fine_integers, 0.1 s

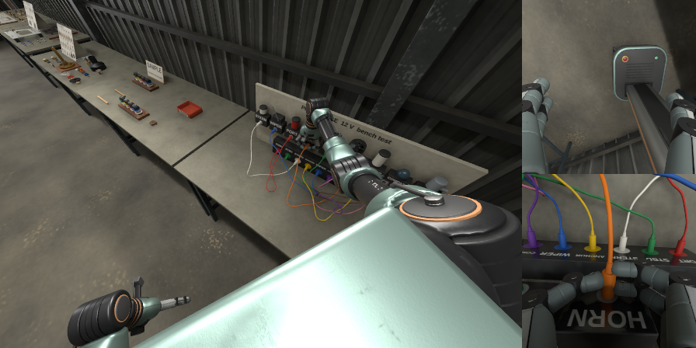R 580 -505 176, 3 -4 -100, 84 55 0, 6, tips 0 -13 129, 12 10 131, -12 10 131. L 233 247 131, 0 -1 -100, -9 -100 1, 126, tips 0 75 145, 12 -74 147, -12 -74 147. Base. Head -26 53. Camera 118 -32 799, 54 -26 -80, -44 -90 0
58049,-50464,17613,14686,27209,-328,578,0,-1260,12897,1152,1012,13114,-1152,1043,13059,23264,24741,13117,31250,-1361,-55,12610,0,7514,14545,1152,-7407,14654,-1151,-7407,14654,0,0,0,-4510,9312

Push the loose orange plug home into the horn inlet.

58040,-50562,17580,14695,27197,-352,0,0,389,11648,1151,-340,12113,-1151,-408,12109,23251,24706,13120,31251,-1361,-48,12610,0,7515,14544,1151,-7409,14653,-1152,-7409,14653,-11,17,0,-4507,9311
